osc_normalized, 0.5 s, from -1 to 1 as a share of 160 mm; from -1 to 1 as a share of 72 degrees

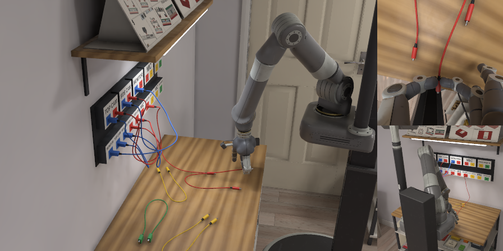R 375 159 839, -5 -10 -99, 43 -90 7, 3, tips 0 -17 156, 30 95 176, 0 9 159, -30 95 176. Base. Camera -7 1846 1852, 32 -85 -42, -93 -36 1

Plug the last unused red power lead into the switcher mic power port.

[0.094, 0.066, 0.286, 0.091, -0.006, -0.256, 1.00, 0.000, 0.000, 0.000, 0.000, 0.000, 0.000, 0.000, 0.000, 0.000, 0.000, 0.000, 0.000, 0.000, 0.000, 0.000]
